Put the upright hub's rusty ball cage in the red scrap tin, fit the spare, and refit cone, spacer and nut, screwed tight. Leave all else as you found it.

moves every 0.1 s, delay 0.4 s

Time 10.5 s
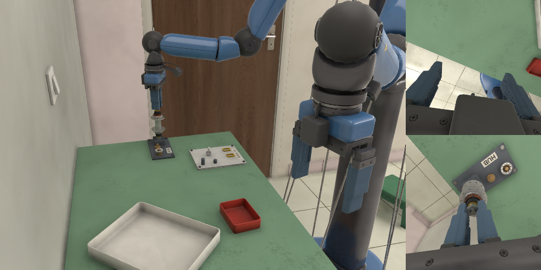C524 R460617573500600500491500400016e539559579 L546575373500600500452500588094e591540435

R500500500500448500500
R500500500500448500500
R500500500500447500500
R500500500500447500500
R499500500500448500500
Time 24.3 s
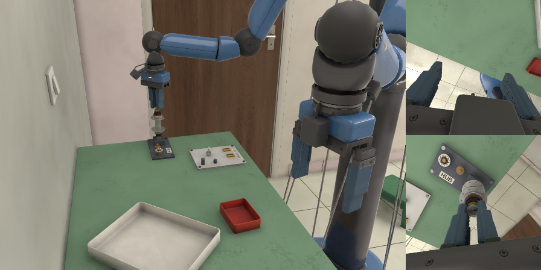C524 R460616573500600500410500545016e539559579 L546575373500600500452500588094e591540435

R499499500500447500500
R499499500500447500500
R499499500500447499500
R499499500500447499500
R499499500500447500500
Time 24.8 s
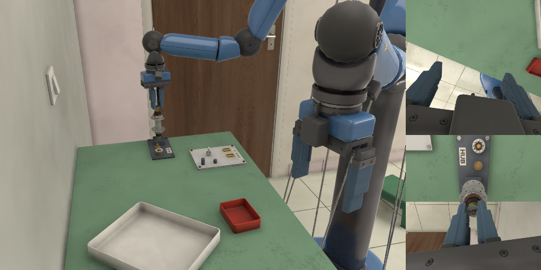C524 R460616573500600500409500459016e539559579 L546575373500600500452500588094e591540435

R499499500500447500500
R499499500500447500500
R499499500500447500500
R499499500500446500500
R499499500500446500500
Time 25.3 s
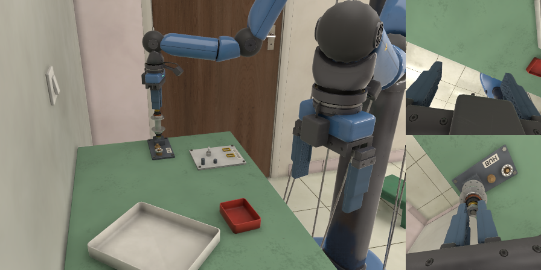C524 R460616573500600500496500400016e539559579 L546575373500600500452500588094e591540435

R499499500500447500500
R499499500500447500500
R499499500500447500500
R499499500500447500500
R499499500500447500500
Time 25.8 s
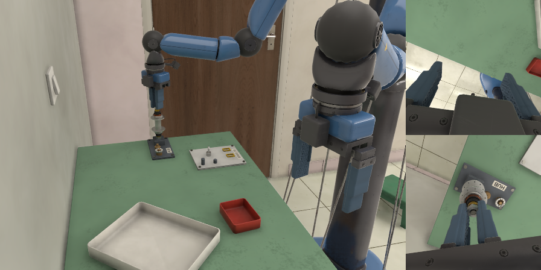C524 R460616573500600500583500444016e539559579 L546575373500600500452500588094e591540435

R499498500500446500500
R499498500500447500500
R499497500500447500500
R499497500500447500500
R499496500500450500500
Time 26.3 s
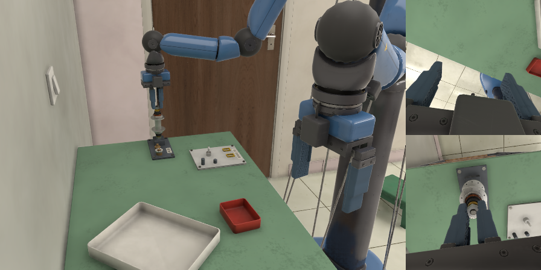C524 R460616573500600500592500539016e539559579 L546575373500600500452500588094e591540435

R500496500500469500500
R500496500500489500500
hold
hold
R499496500500500500511
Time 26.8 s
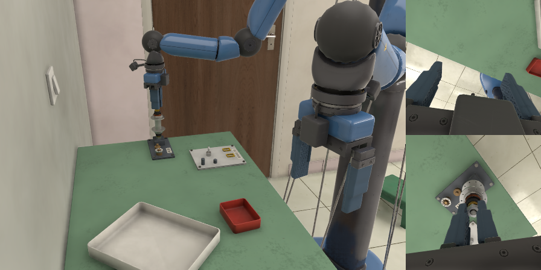C524 R460616573500600500518500598016e539559579 L546575373500600500452500588094e591540435

hold
hold
R500497500
hold
hold
R501501500500512500500
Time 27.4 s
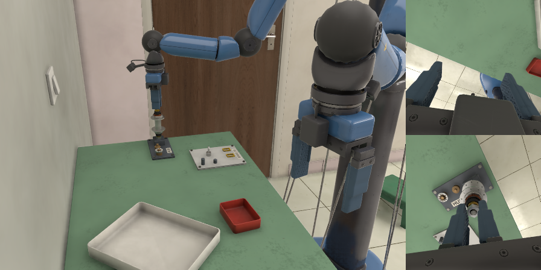C524 R459616573500600500508500600018e539559579 L546575373500600500452500588094e591540435

R501500500500533500500
R501500500500547500500
R500500500500551500500
R500500500500551500500
R500500500500552500500
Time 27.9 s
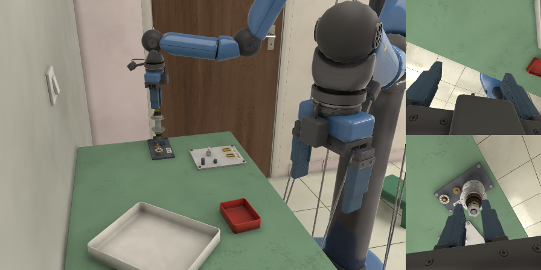C524 R459616573500600500515500599027e539559579 L546575373500600500452500588094e591540435

R500500500500552500500
R500500500500552500500
R500500501500552500500
R501500501500552500500
R501500500500552500500
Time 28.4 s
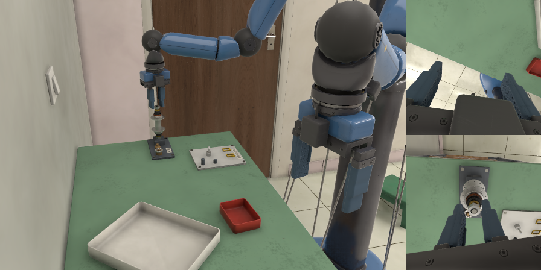C524 R459616573500600500589500546027e539559579 L546575373500600500452500588094e591540435

R500500500500552500500
R500500500500552500500
R500500500500552500500
R500500500500551500500
R500500500500552500500
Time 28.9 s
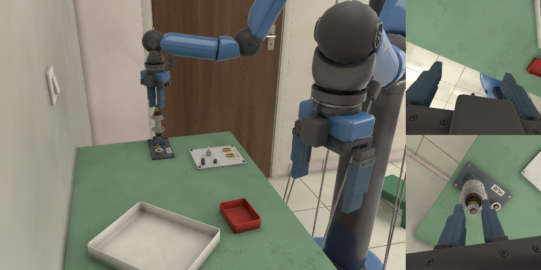C524 R459616573500600500583500444027e539559579 L546575373500600500452500588094e591540435

R500500500500540500500
R500500500500519500500
R500500500500505500500
hold
R501500500500500500473
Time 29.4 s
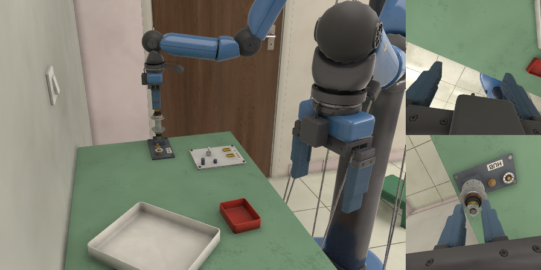C524 R459616573500600500509500400027e539559579 L546575373500600500452500588094e591540435

hold
hold
hold
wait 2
R500499500500489500500
R500499500500471500500
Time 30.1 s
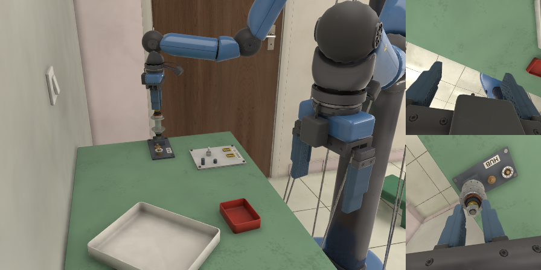C524 R459616573500600500491500400026e539559579 L546575373500600500452500588094e591540435

R500499500500458500500
R500498500500455500500
R500498500500454500500
R500497500500454500500
R500497500500454500500
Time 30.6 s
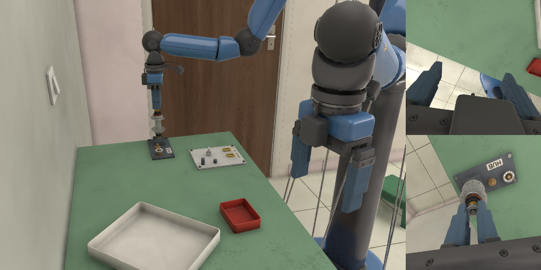C524 R460616573500600500512501401016e539559579 L546575373500600500452500588094e591540435

R500497500500454499500
R500496500500464499500
R500496500500483500500
hold
hold
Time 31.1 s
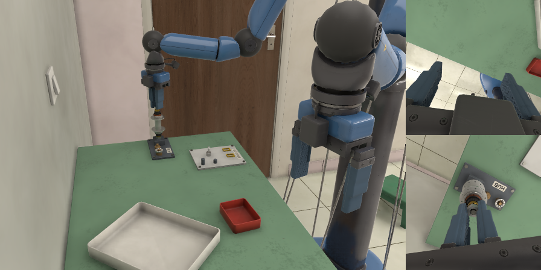C524 R460616573500600500583500445016e540559579 L546575373500600500452500588094e591540435

hold
R500496500500481500500
R500496500500461500500
R499496500500454500500
R499496500500454500500
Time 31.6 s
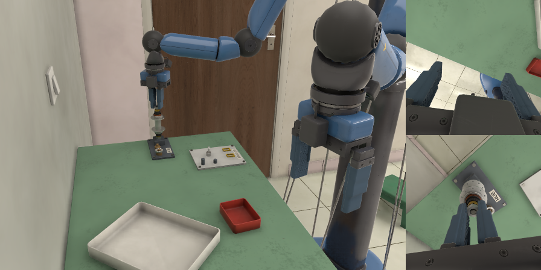C524 R460616573500600500597500475016e540559579 L546575373500600500452500588094e591540435

R499496500500454500500
R499496500500454500500
R499496500500454499500
R499496500500457500500
R499496500500474500500
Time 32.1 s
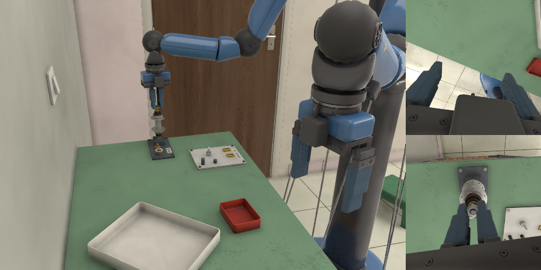C524 R460616573500600500593500537016e540559579 L546575373500600500452500588094e591540435

R499496500501491500500
hold
hold
R499496500500501500511
hold
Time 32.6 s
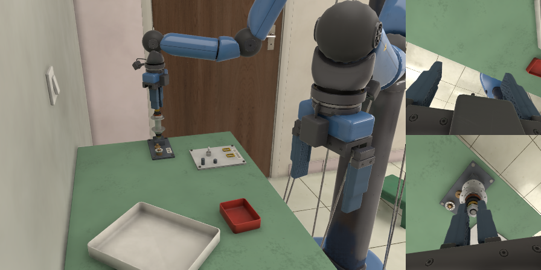C524 R460616573500600500542500591016e540559579 L546575373500600500452500588094e591540435

hold
hold
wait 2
R502502500501512499500
R501501500500532500500
R501501500500547500500
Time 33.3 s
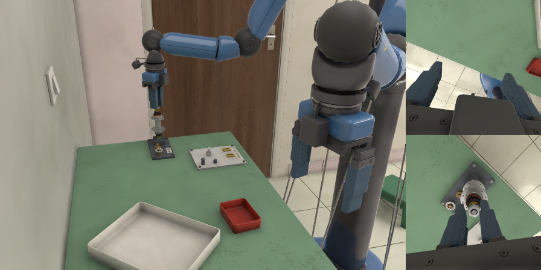C524 R459615573499600500542501591027e539559579 L546575373500600500452500588094e591540435

R501501501500552500500
R500500500500552500500
R500500500500552500500
R501500500500551500500
R501500500500552500500
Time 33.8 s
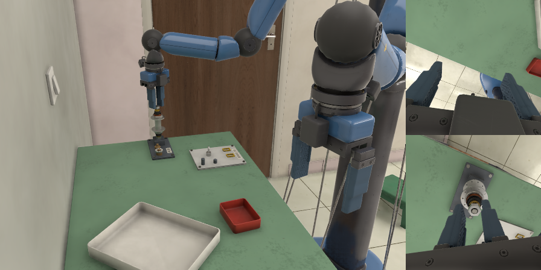C524 R459616573500600500575500566027e539559579 L546575373500600500452500588094e591540435

R500500500500552500500
R500500500500551500500
R500500501500552500500
R500500501500552500500
R500500500500552500500
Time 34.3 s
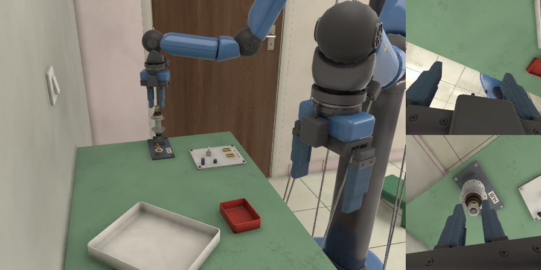C524 R460616573500600500597500474027e539559579 L546575373500600500452500588094e591540435

R500500500500552500500
R500500500500552500500
R501500500500552500500
R501500500500540500500
R500500500500519500500
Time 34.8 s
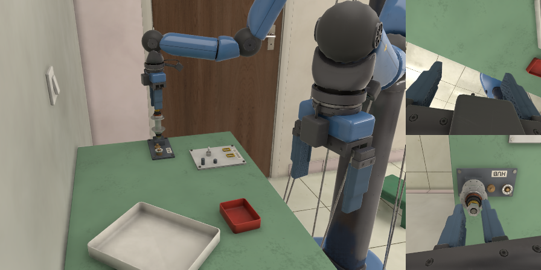C524 R459616573500600500532500405027e539559579 L546575373500600500452500588094e591540435

hold
hold
R501499500500500500473
hold
R500500500
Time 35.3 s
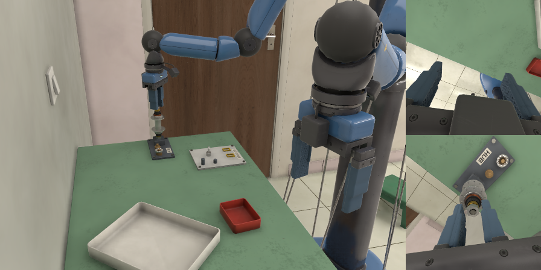C524 R459616573500600500459500409027e539559579 L546575373500600500452500588094e591540435

hold
hold
hold
R500500500500489500500
R500500500500471500500
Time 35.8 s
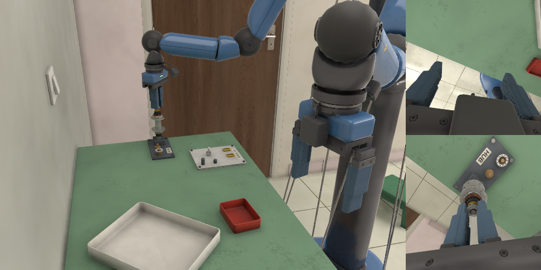C524 R460616573500600500458500409016e539559579 L546575373500600500452500588094e591540435

R500500500500458500500
R500499500500454500500
R500499500500454500500
R500498500500454500500
R500498500500454500500
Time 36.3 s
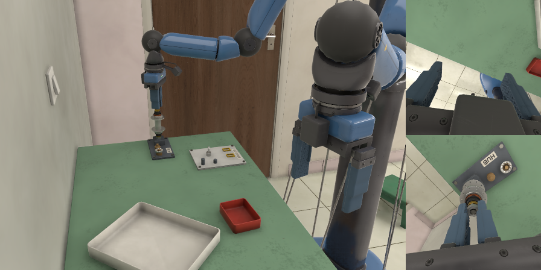C524 R460616573500600500486500401016e539559579 L546575373500600500452500588094e591540435

R500497500500454500500
R500497500500464500500
R500497500500483500500
hold
hold
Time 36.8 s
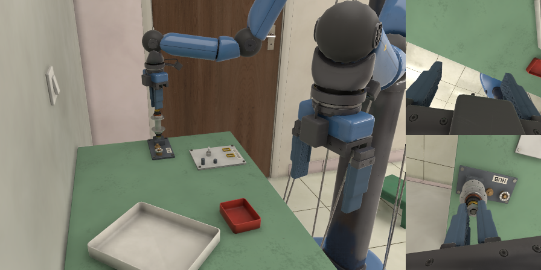C524 R460616573500600500567500425016e539559579 L546575373500600500452500588094e591540435

R500497500500481500500
R500497500500461500500
R500497500500454499500
R500497500500454499500
R499497500500454499500
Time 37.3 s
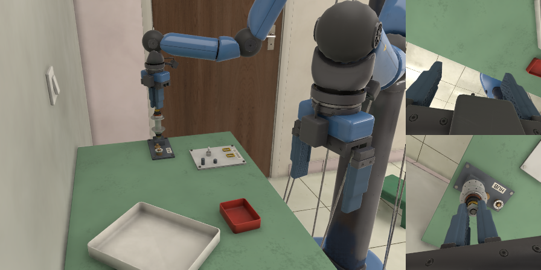C524 R460616573500600500584500446016e540559579 L546575373500600500452500588094e591540435

R499497500500454499500
R500497500500454499500
R500500500500458500500
R500501500500474500500
R500501500500490500500
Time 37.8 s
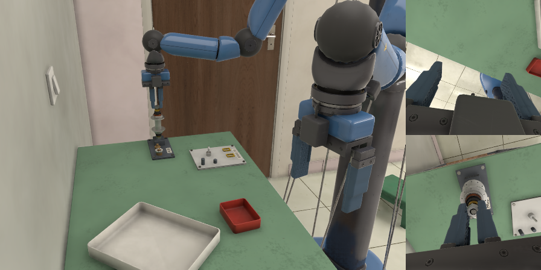C524 R460615573500600500596500529016e540559579 L546575373500600500452500588094e591540435

hold
hold
R500495500
R501489498
R509487487
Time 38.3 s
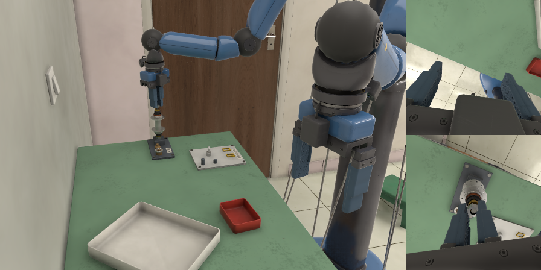C524 R459615573500600500570499572016e539559579 L546575373500600500452500588094e591540435

R519491475
R524506468
R526523465
R525535466
R523541469
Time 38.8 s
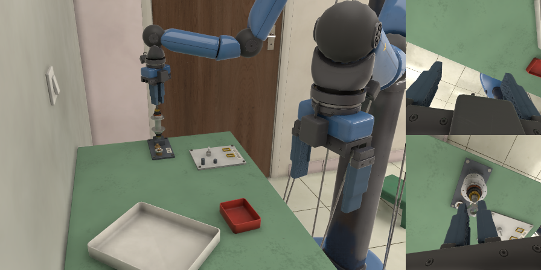C524 R462611569500600500570500571016e540560578 L546575373500600500452500588094e591540435

R521543470
R520543471
R517542476
R513540483
R508536490
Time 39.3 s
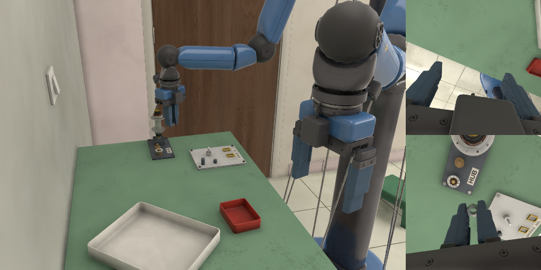C524 R475627551500600501570499571016e550563574 L546575373500600500452500588094e591540435

R503530496
R501521499
R500513500
R500506500
hold
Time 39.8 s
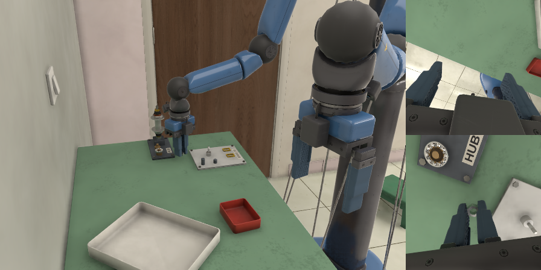C524 R482649541501600501570499571016e552563571 L546575373500600500452500588094e591540435

hold
hold
R501502501500500500513
hold
hold
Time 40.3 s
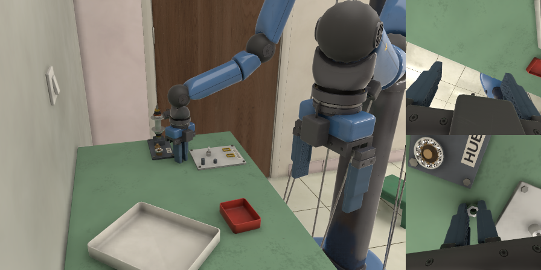C524 R482653541500600500570500571016e549562570 L546575373500600500452500588094e591540435

hold
R500497500500501500500
R500488500500505500500
R499476501500512500500
R495463507500523500500
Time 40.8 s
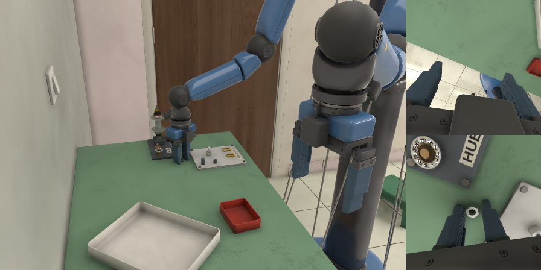C524 R482654541500600500570500571029e549563570 L546575373500600500452500588094e591540435

R490455516500532500500
R484454523500536500500
R480455528500537499500
R479456530500537499500
R478457531500537500500
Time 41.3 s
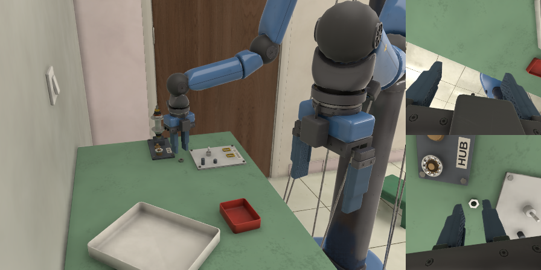C524 R481642543500600500586500551029e553564572 L546575373500600500452500588094e591540435

R477461533501537500500
R476467534501538499500
R476485534500537499500
R478504532500534500500
R486514520501521500500
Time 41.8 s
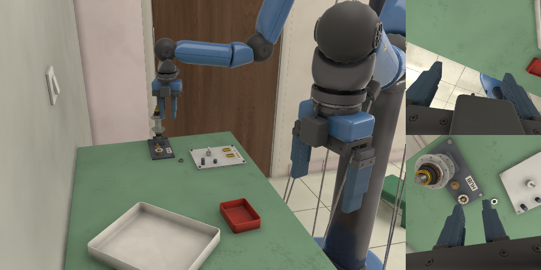C524 R470618559500600500599500483029e549563575 L546575373500600500452500588094e591540435

R495516506
R500513500
R502508499500500501471
R501504500
hold
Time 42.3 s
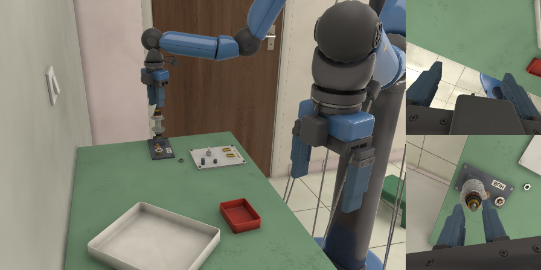C524 R459615573501600500576499435029e539559579 L546575373500600500452500588094e591540435

hold
R500500500
hold
hold
hold
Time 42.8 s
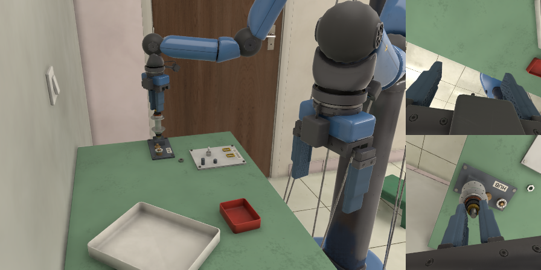C524 R460619573500600500576500434017e539559579 L546575373500600500452500588094e591540435

R500488500
R501477497500502500500
R508477484500514500500
R516487468500527500500
R522506458500534500500
R524524454500537500500
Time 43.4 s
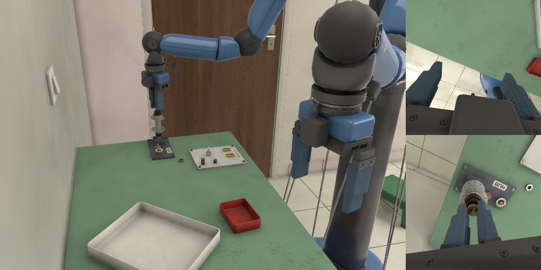C524 R459615573500600500575500434016e539559579 L546575373500600500452500588094e591540435

R524535454499538500500
R523539456499538500500
R522540457499538500500
R521540458499537500500
R520541462500534501500
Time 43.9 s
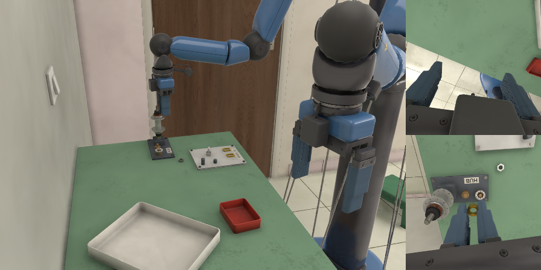C524 R469618554500600501529501404016e546562574 L546575373500600500452500588094e591540435

R516541469500529501500
R510539481499517500500
R504534491499506500500
R501524498
R500514500
